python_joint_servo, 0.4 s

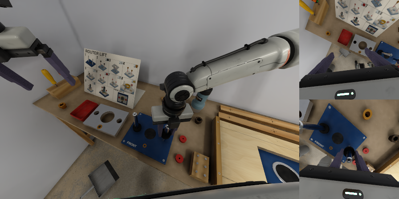R joints 112 29 -116 124 98 -68 88, 335 -100 92, -1 0 -100, 1 -100 0, 44. L joints 131 59 -108 104 105 -94 48, 464 310 295, 21 2 -98, 8 -100 0, 128. Torso joints 384. Base. Head -6 47. Camera 149 -8 513, 68 -7 -73, -10 -99 0
right.servo_j([1.948, 0.514, -2.023, 2.172, 1.715, -1.178, 1.543])
right.gripper.move(0.044)
left.servo_j([2.279, 1.022, -1.886, 1.811, 1.829, -1.638, 0.836])
left.gripper.move(0.128)
torso.move(0.384)
base.move(0.000, 0.000, 0.000)
head.move(-0.103, 0.818)

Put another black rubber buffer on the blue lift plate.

right.servo_j([1.833, 0.481, -2.099, 2.148, 1.557, -1.106, 1.597])
right.gripper.move(0.041)
